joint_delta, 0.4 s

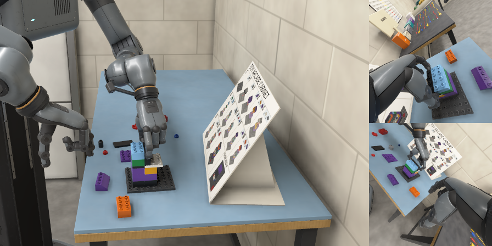R joints 6 110 -35 130 114 -21 -36, 416 -328 193, 1 0 -100, 64 77 0, 52, tips 17 0 124, 28 93 125, 6 44 75, -13 40 67. L joints 20 21 -57 106 14 -63 24, 461 -67 98, -1 1 -100, -72 70 1, 38, tips 16 -8 117, 27 -80 115, 6 -45 64, -14 -43 56. Torso joints 794. Base. Camera 954 -977 617, -36 85 -39, 92 40 2

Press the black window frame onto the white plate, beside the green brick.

R500499500500499499501501t500499500i500500500m500500500r500500500 L502504498503503496500503t501503503i500498504m500500500r500500500
